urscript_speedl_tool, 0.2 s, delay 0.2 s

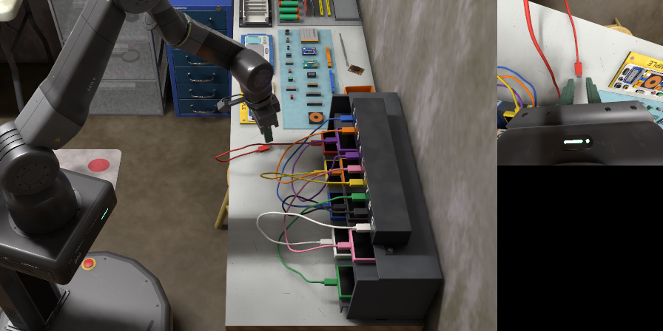R 45 1101 1047, 16 99 6, -34 0 94, 22. Camera 1158, 0 76 65, 100 0 0

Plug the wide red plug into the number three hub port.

speedl(in_tool([0.003, 0.000, 0.007, 0.00, 0.00, 0.00]), a=5)
rq_move(203)
